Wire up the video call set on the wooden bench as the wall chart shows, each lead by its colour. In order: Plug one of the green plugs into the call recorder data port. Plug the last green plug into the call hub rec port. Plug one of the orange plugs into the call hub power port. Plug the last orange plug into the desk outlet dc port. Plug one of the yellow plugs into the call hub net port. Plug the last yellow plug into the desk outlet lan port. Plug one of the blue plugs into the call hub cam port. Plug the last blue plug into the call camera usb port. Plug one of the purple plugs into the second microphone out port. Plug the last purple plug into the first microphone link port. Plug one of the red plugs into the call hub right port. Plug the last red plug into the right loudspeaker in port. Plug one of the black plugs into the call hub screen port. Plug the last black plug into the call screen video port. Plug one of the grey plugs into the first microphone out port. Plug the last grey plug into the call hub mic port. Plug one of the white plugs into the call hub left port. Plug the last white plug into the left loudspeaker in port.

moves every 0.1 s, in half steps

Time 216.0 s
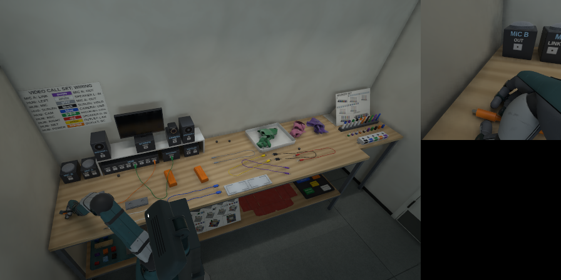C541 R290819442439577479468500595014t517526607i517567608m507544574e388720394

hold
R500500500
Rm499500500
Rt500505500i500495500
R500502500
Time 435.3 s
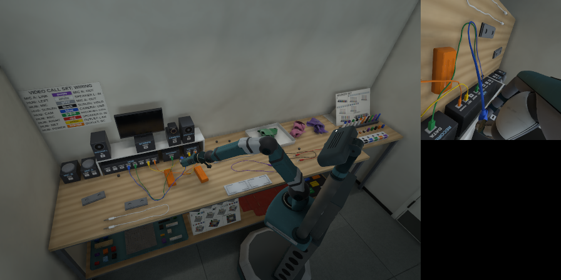C541 R463769515460548578415511449003t517533624i516557626m507545563e578691464

R462496581487516508500t500512496i502488496
R458496585487518508500t500513496i502487496
R457496591487518508500t501515495i503485494
R459502591491516507500t501516495i503483494
R463508587495514507500i503483493
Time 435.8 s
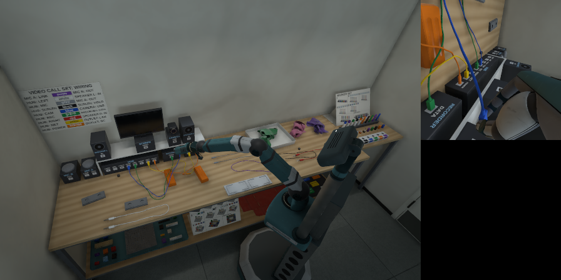C541 R452769538469555577407501463003t516534624i517557626m507545563e569705474

R470512571497510505500
R480514552
R492510528
hold
R500500500500500500500t502514495i501484494
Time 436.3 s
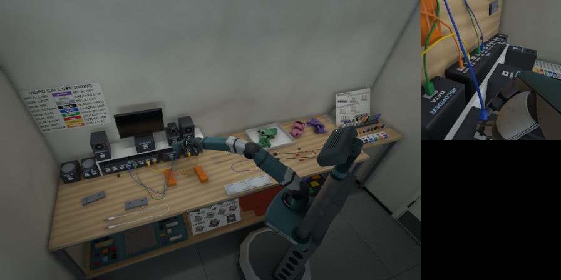C541 R448772550472556578405499467004t516533624i517558626m507545563e564716480

R500500498500500500500t501509497i500489496
Rt501507498i500491497
R500500500
hold
hold
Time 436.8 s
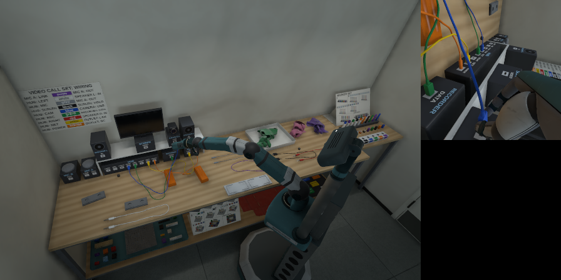C541 R448772550472556578405499467005t516532624i516559626m507545563e564716480

hold
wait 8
R498498502498500498500
R499496504493502495500
R499496506491504493500
R499496506491504491500
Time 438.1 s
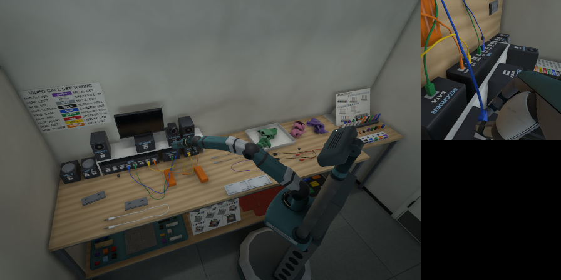C541 R448771551475560576405500469005t517531624i516559626m507545563e563718481

R499496506493502493500
R497498507495502497500
hold
R499500504
R499500506
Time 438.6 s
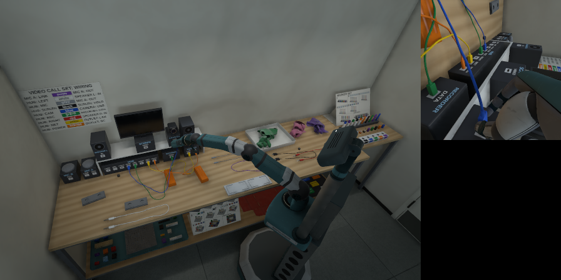C541 R447771552478563574405502470005t517531624i516559626m507545563e562721482

R497500507t499509498
R497500507
R499500506t499510497i502490497
R499500506t500509497i502491497
R501500504500500500500t500510497i501490497
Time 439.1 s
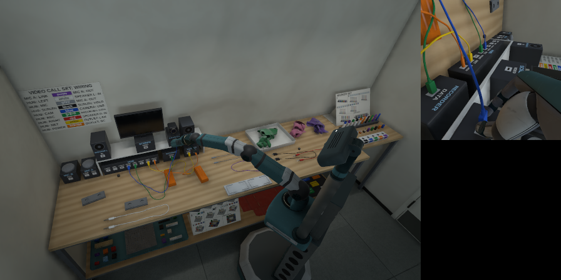C541 R447771553478563574405502470005t516532624i516559626m507545563e561723482

Ri501490497
Rt500511497i501488496
Rt501513496i502486495
Rt501514496i503485495
Rt501516495i503483494
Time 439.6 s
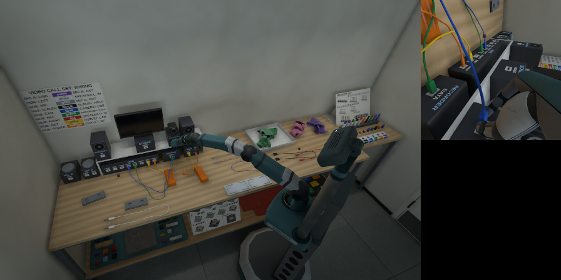C541 R447771553479563574405502470005t516532624i516558626m507545563e562723482

R500500502500500502500t502525490i505475489m500500501
R500502502t503532486i506468484
Rt504532485i507467483
R501502504
R501500506m500500499
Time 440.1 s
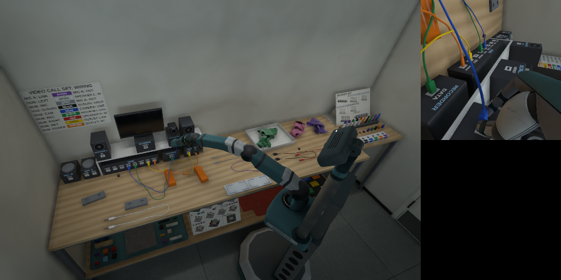C541 R447771553478563575404502471003t516533624i516558626m507545563e562723482

R499500508
R498500512
R498502514500502500500
R498502516
R498502516t501530486
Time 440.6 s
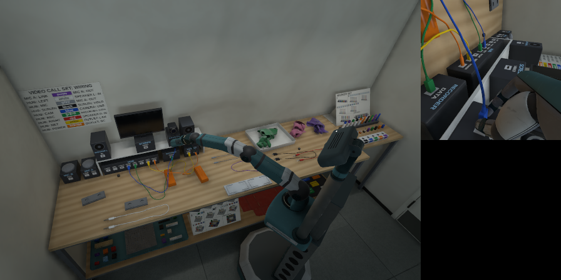C541 R446771554478563575404502471003t519534623i516559626m507545563e561726483

R500502516
R500504516
Rt499530487i507466482
hold
hold
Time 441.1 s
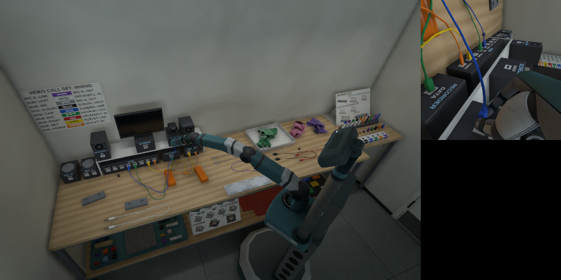C541 R446771554479563575404502471003t519534623i516559626m507545563e561727483

hold
R505506517
R507508519
R507508517
Rt502530486
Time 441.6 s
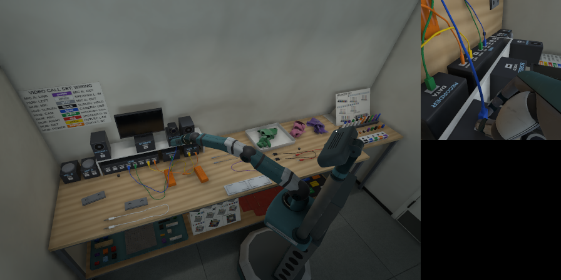C541 R446771555479563575404502471003t518534624i516559626m507545563e561726483

hold
hold
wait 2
R503502506t501516494i503481493
R501500496500500500500t500501500i500499500
R499500496t500498500i500502500
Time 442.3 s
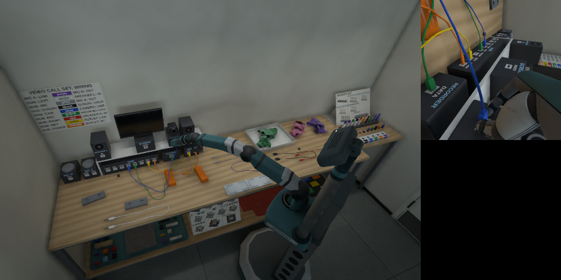C541 R447771555478563575404502471005t517532624i516559626m507545563e561725483

R500500498500500500500t501497500i500504500
Rt500491500i500511499m500500502
R502498498t499489500i499511499m500497504
R504488487t499494500i500507499m500499507
R509478476500498500500t499499500i500501500m500500506
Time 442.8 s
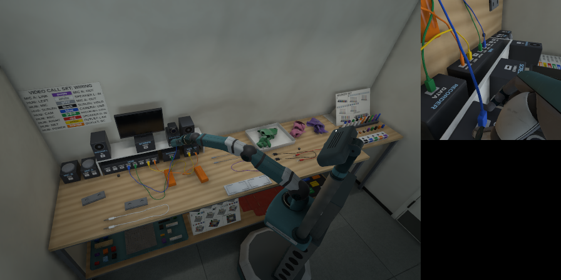C541 R447770553478563575404502471020t516522624i515571625m507543567e562723482

R511472468500496500500i500499500m500500506
R513468464m499500505
R517460455500496500500m499500502
R518452449500494500500m500501502
R519456455
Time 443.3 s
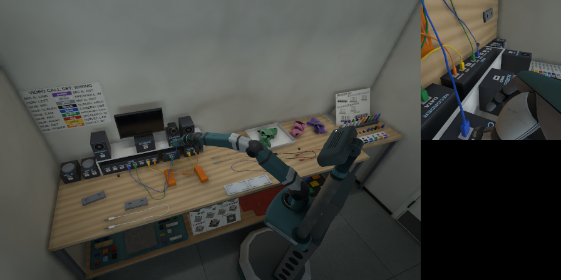C541 R450761542475562574406501467019t516523624i515570625m506543573e567708476

R515466467498496498500
R507482483
hold
R500500500500500500500
hold
hold
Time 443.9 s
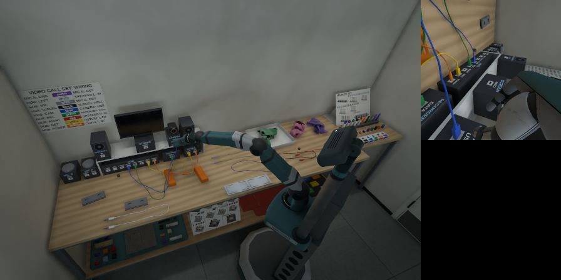C541 R452756538474563573406502465019t516523624i515570625m507544574e570703474

hold
Rt499497501i499505501
Rt499486502i499517502
Rt500475501i500524501
Rt501471498i501528497
Rt501478497i501519496
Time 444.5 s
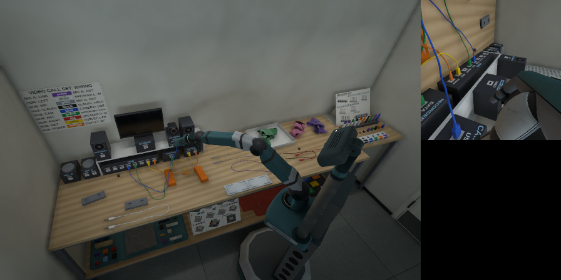C541 R452756538474563573406502465054t515500626i515595627m507544574e570703474

hold
Rt500495499
hold
hold
R500500500
R504502499t500504501i500493502
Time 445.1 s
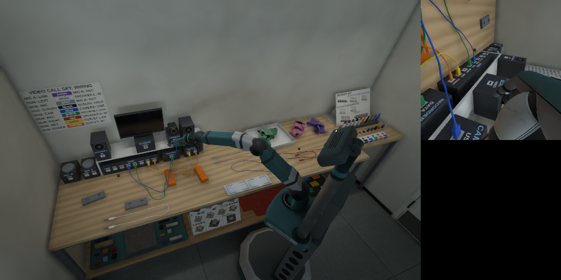C541 R452756538474563573406502465071t516488623i515605624m507544574e570703474

R536508501499500492500t500511501i500482497
R577516502500500484500t500513501
R600518503499500478500t500512498i500487489
R604522502496502476500t500510493i501488485
R606524502496502476500t500512486i501489488
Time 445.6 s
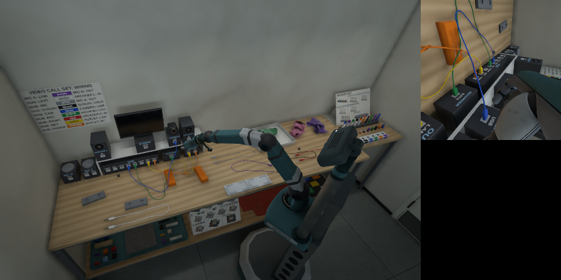C541 R471760538483566573407514466042t516505622i516581614m507544574e580693472

R608524504496502476500t500511485i501490494
R608522506496502476500t500511489i501491499
R606524506494502477500t501511495i501495500
R606524504494502477500t501510498i500496500
R608524504493502479500t500501499i501495499m500500499
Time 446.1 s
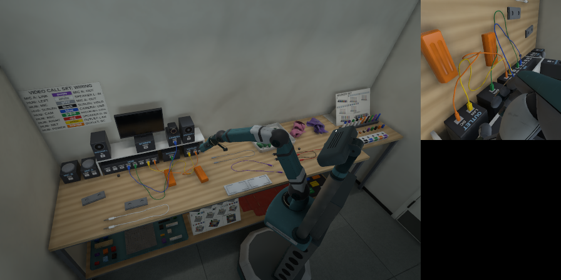C541 R500767538498570571411531466019t517523607i517569608m507544574e592683469

R608522506493504479500t500497500i500499500m499500500
R608524506492504477500t500499500
R608524506491504479500t501504500m500500501
R608524506491506479500i500499500
R608522506489506479500t500506497i501493497m500500498
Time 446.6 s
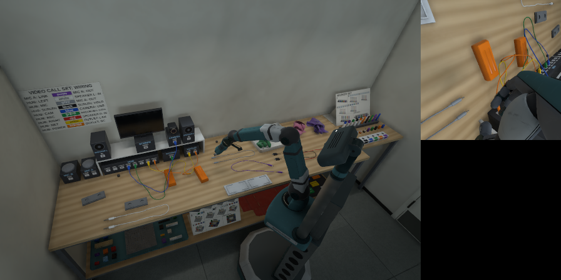C541 R531774539515574566418546466015t517525607i517567608m506544574e603678467

R608522508489506479500t500501500i500500499m500499500
R608524508489506479500i500502500
R608524506487506482500t500499501m500500501
R608524506487508482500
R608524508485510484500
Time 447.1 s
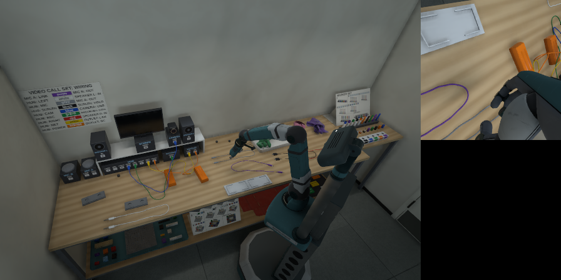C541 R559781539531577556424556466014t517527606i518567607m506543574e611675466

R610522507485510484500
R610522506483512484500
R610524506484514486500
R610524507484514486500
R606522506482514489500
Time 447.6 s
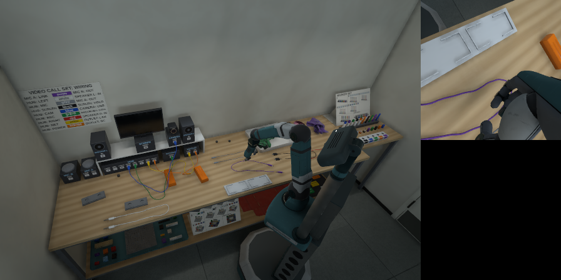C541 R588787539546579541428560466014t517527606i518568607m506543574e616675468

R600522505482514489500
R567514504489510494500
R529506504
hold
hold
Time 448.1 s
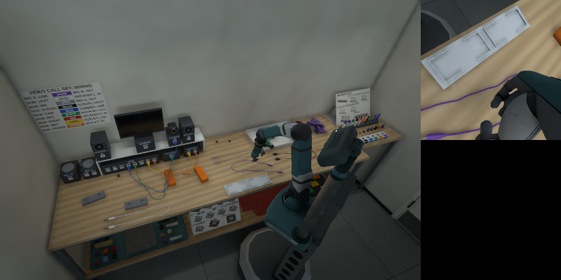C541 R599789540551579534428561466014t517527606i518568607m506543574e619675471

hold
hold
R498500500 B500500501
B500500507
B500500517
B500500527
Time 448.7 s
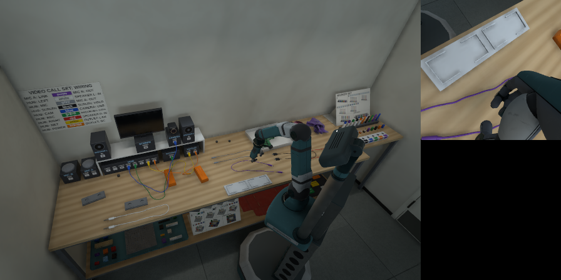C541 R597789539550579534429560464014t517527606i518568607m506543574e618675471

B500500536
R498498498 B500500545
B500500553
B500500561
B500500566
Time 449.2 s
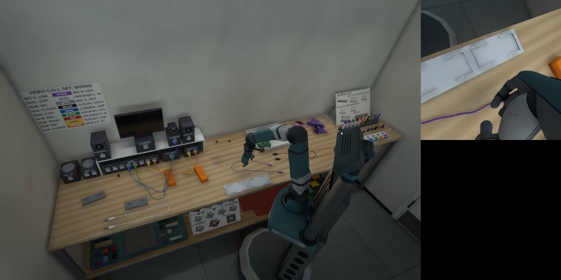C541 R577789528542579544437561451014t517527606i518568607m506543574e612675466

B500500571
B500500577
R500500500500498500500 B500500580
B500500582
B500500583
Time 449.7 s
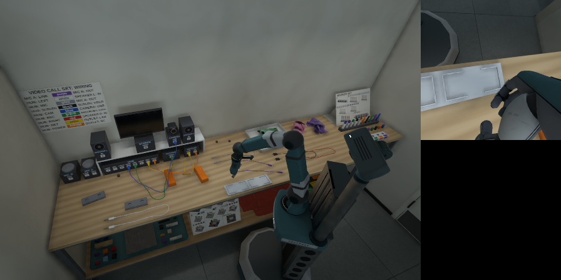C541 R553789505528579554455561435014t517527606i518568607m506543574e604675456

R500500498 B500500583
B500500582
R500500500 B500500580
B500500576
B500500572
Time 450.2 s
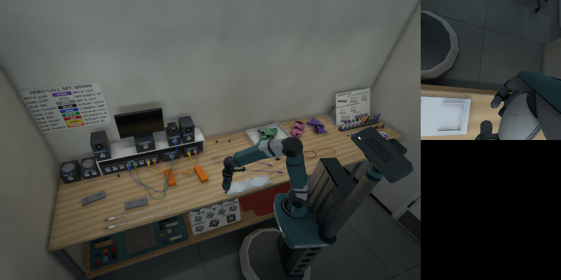C541 R536789476511579560475561424014t517527606i518568607m506543574e599675444

B500500567
B500500559
B500500552
B500500544
R500500502 B500500536
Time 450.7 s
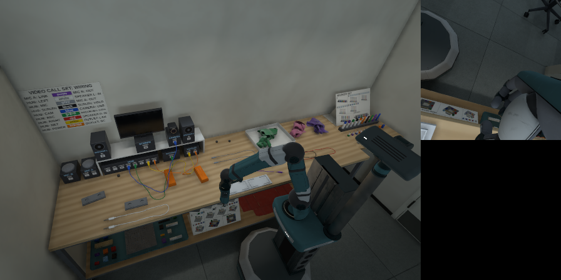C541 R530789454499579561491561421014t517527606i518568607m506543574e598675435

B500500527
R500500502500502498500 B500500517
B500500507
R498500502500500500500 B494500501
B484500499
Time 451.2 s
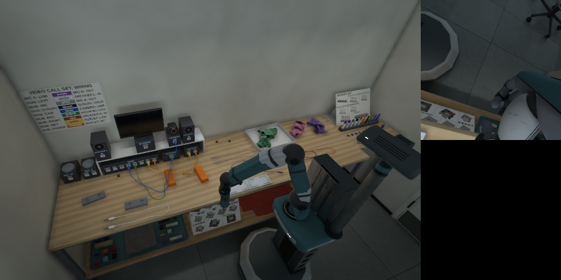C541 R530790450497579561494561421014t517527606i518568607m506543574e598676433

R504498501 B471500499
B459500499
B449500500
B442500500
B436500500
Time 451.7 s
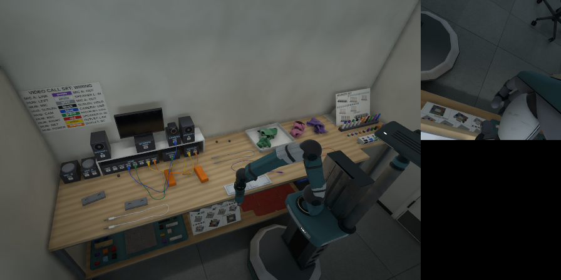C541 R551789457497579561494561421014t517527606i518568607m506543574e620675440

B434500499
B435500499
B438500499
B444500500
B452500500
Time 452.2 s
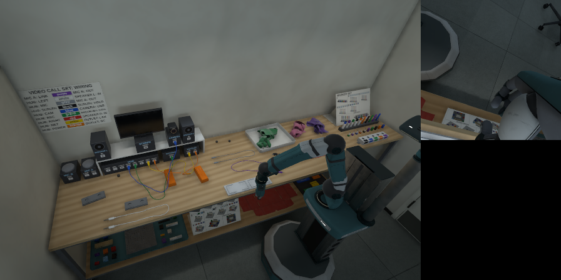C541 R583789468497579561494560421014t517527606i518568607m506543574e651675451

B462500500
B475500500
R496502499 B487500500
hold
hold
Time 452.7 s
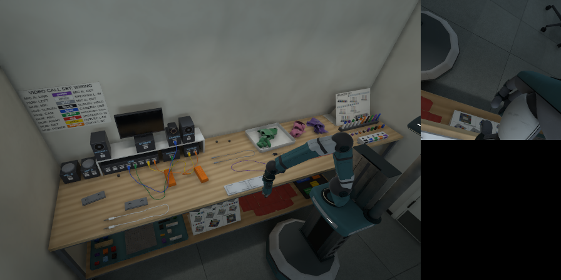C541 R594789472497579561494561421014t517527606i518568607m506543574e662675455

hold
hold
hold
hold
R515506530498502486500
R529514560496502472500
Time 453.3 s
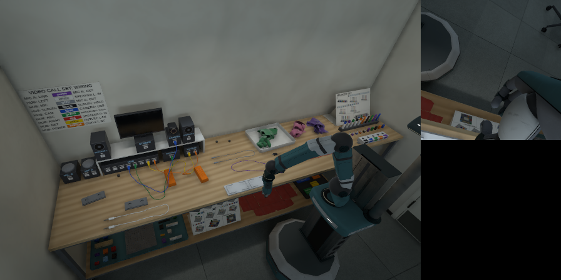C541 R594789473498579561495561421014t517527606i518568607m506543574e661676456

R537520583490504463500
R540520591486506462500
R545522594482508460500
R547522594478508461500
R545522594474510461500
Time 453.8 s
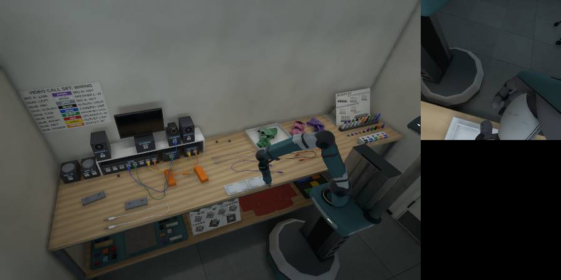C541 R606795496527582551510550414014t517527606i518568607m506543574e648685470

R544522592470510464500
R542524593467510467500
R542526593465512469500
R542530593461512472500
R542536587462510475500
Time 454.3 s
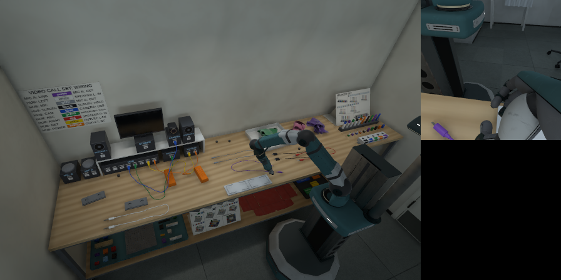C541 R619800521556580522512519402014t517527606i518568607m506543574e639705496

R527542559471508484500
R512542526487504492500
R501526506495500497500
R498510498
hold
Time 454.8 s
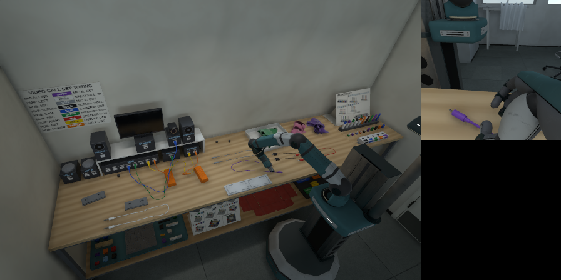C541 R625809532564577505508499400014t517527606i518568607m506543574e638719506

hold
hold
hold
R526510500500506500500
R553518500500510500500
